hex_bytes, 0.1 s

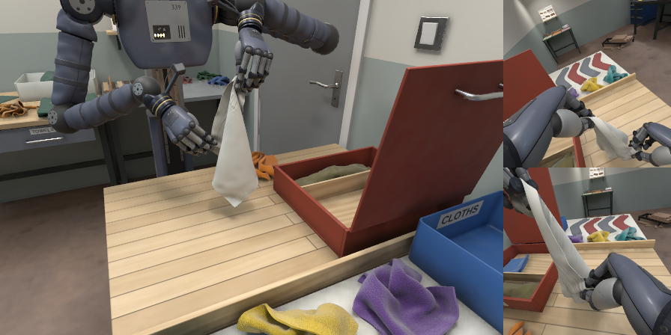R -102 317 747, 70 70 15, 26 -5 -96, 0, tips 13 39 124, 21 47 125, 4 48 126, -12 47 121, -28 49 109. L -27 163 735, -25 95 -20, -40 9 91, 0, tips 14 -44 125, 21 -52 126, 4 -51 125, -12 -47 122, -27 -49 110. Base. Camera 1304, 0 46 89, 100 -1 0

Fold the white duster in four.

7BC81178A80F78B7D9FFF8008008008008008008008008008008008008008008007FD82180E8167DB814FFF800800800800800800800800800800800800800800800800800800
